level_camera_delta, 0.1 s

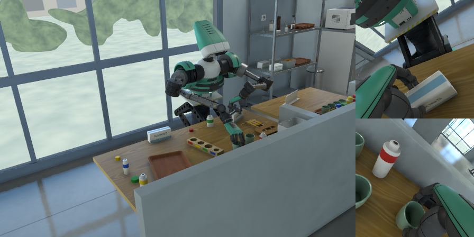R 294 871 1627, 4 100 -7, 54 -8 -84, 49, tips 15 13 124, 23 76 126, 6 77 125, -10 40 66, -22 40 59. L 361 847 2068, 0 100 -1, 80 -1 -61, 38, tips 15 -20 124, 23 -74 125, 7 -73 125, -10 -40 63, -21 -39 57. Base. Camera 913, -2 39 92, 100 6 0

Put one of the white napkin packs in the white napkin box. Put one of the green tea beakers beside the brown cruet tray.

R500500500500500500483t501515498i500495499m500494499r500500497l501500497 L500500500500500500485t501487498i500508499m500508499r500500497l501500497 B500500500
